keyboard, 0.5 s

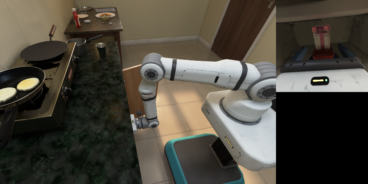R -130 689 427, -98 1 -18, -18 0 98, 110. Camera 910, 0 69 72, 100 -1 0

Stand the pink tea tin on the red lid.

> d89 r1 w17 i1 l4
